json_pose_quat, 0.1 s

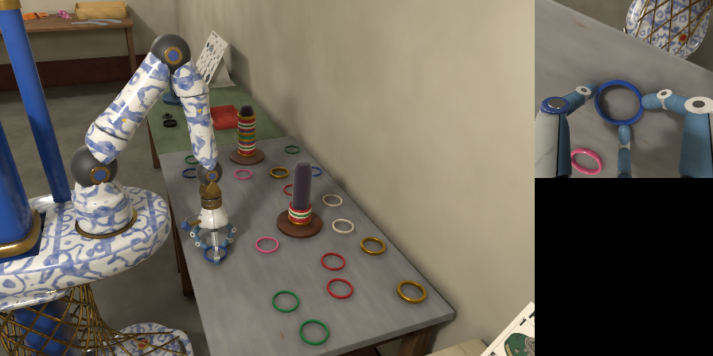R 341 -53 6, -2 -18 -98, 13 97 -18, 62, tips 0 -50 149, 29 18 133, -28 17 133. Base. Camera 168 -989 837, 29 80 -52, 95 -33 2
{"arm": {"position": [0.341, -0.053, 0.006], "rotation": [0.005, -0.065, -0.994, 0.092], "gripper": 0.062, "thumb": [0.000, -0.050, 0.149], "index": [0.029, 0.018, 0.133], "middle": [-0.028, 0.017, 0.133]}, "base": [0.000, 0.000, 0.000]}

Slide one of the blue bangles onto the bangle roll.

{"arm": {"position": [0.341, -0.052, 0.005], "rotation": [0.006, -0.064, -0.994, 0.089], "gripper": 0.047, "thumb": [0.000, -0.039, 0.148], "index": [0.026, 0.015, 0.132], "middle": [-0.026, 0.015, 0.132]}}
